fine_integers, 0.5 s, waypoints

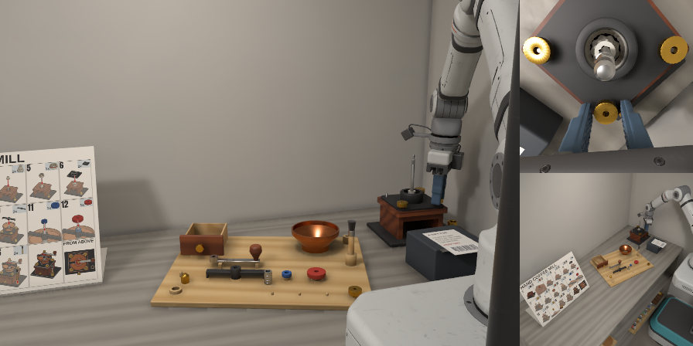R 629 -237 108, 4 3 -100, 72 -70 1, 30. Base. Camera -391 449 488, 94 -23 -26, -25 -97 -3
62882,-23710,10787,-28852,-12156,-716,3040,0,0,0

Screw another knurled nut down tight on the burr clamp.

62825,-23682,10800,-28779,-12403,-723,1440,-10,1,0
